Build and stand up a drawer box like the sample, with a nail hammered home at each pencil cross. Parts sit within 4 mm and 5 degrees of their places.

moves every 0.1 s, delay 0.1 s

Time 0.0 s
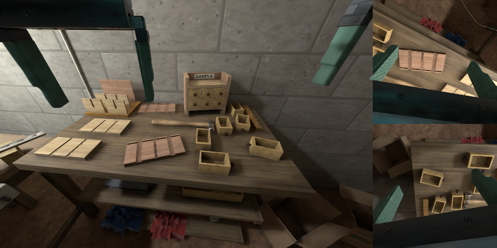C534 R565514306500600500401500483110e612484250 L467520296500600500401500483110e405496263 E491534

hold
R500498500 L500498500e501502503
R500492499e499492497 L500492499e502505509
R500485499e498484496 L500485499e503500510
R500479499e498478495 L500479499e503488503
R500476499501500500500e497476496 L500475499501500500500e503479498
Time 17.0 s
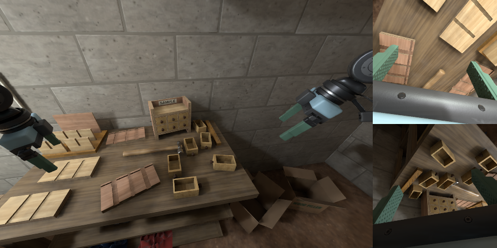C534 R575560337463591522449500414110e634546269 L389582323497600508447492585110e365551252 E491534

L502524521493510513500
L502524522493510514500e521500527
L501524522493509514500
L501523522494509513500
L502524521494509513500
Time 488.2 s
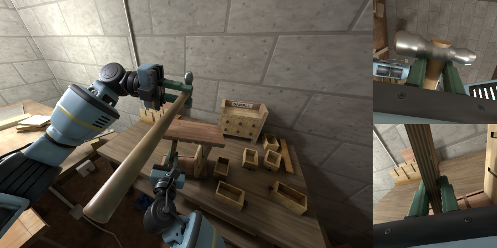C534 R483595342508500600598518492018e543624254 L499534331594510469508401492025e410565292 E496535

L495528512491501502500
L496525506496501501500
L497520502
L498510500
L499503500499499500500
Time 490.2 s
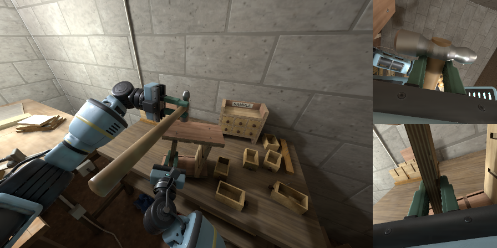C534 R483595342508500600598519493018e542624254 L497540335593509465510401503025e411569291 E496535

L494526502e497514495
L508424499e508457515
L507460499e504479508
L494568499500500501500e494535487
L489574503e493540486
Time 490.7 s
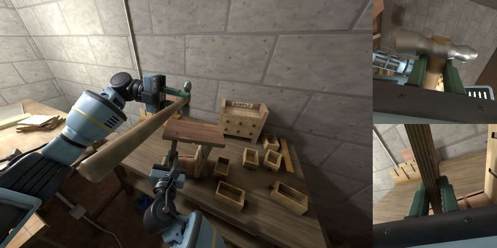C534 R483595342507500600598519493018e542624254 L497548335593510465512401504025e410574290 E496535

L499484500e500493503
L507462500e503480508
L505470498
L501494499
hold
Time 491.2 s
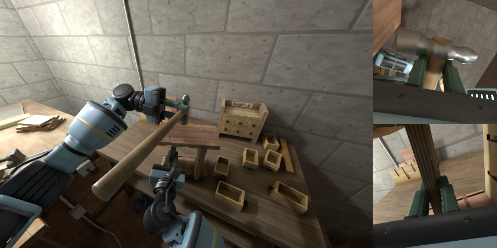C534 R483595342508500600598519493018e543624254 L497548335593509465512401504025e411570291 E496535

hold
hold
R500500499500500500518
hold
hold
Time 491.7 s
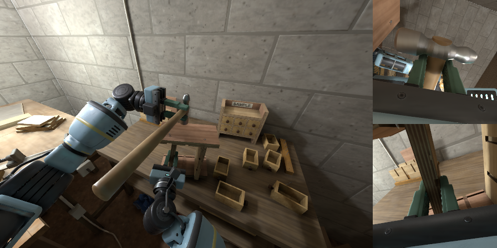C534 R483595342508500600598518492031e543624254 L497548335593509465511401504025e411570291 E496535

R500500500
hold
hold
R500500498
R500500493
R499500488
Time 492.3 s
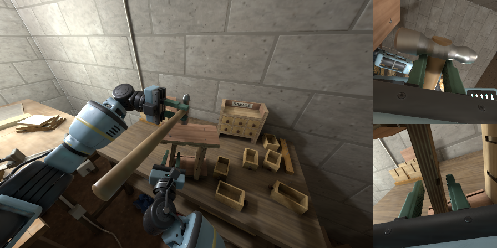C534 R483595341508500600598518492036e543624253 L497548335593509465511401504025e411570291 E496535

R499500487
R499500487
R499499487
R499500486
R500500486
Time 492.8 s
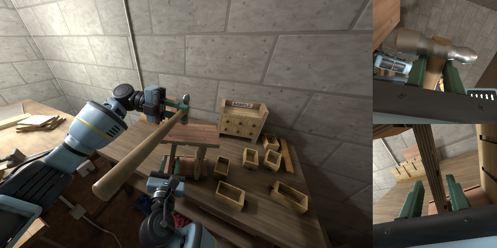C534 R483595333508500600598518493036e543625249 L497548335593509465511401504025e411570291 E496535

R502499487
R505499488
R508498489500500499500
R512497492
R515496495500500499500
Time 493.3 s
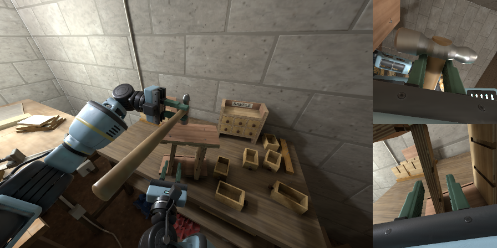C534 R487594327508500600598517493036e546627245 L497548335593509465511401504025e411570291 E496535

R516496497500500499500
R516496497500500498500
R516496497
R516496496500501499500
R516497496500501498500
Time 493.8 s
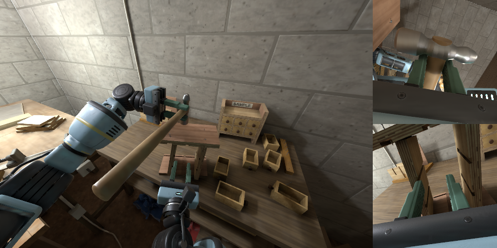C534 R495592326508500600599515492036e553628243 L497548335593509465511401504025e411570291 E496535

R516497496500500498500
R516496497
R516496497500500499500e514500500
R516496497500500498500e515499500
R515496497e514499499
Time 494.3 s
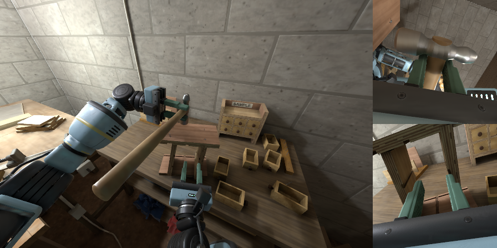C534 R503590324507500600599512493036e561629242 L497548335593509465511401504025e411570291 E496535

R517496498500500498500
R516497500
R511498507
R506499511
R502499508
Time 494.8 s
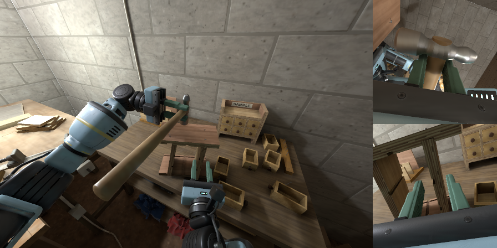C534 R510589326507500600599510493036e566629243 L497548335593509465511401504025e411570291 E496535

hold
hold
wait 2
R500500502
R501500506
R502500514
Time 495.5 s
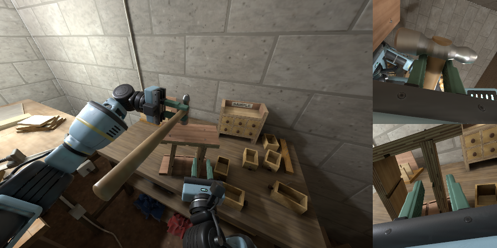C534 R510589327508500600599510493036e566628244 L497548335593509465511401504025e411570291 E496535

R503501521
R503501526
R502500528
R502500524
R501500517
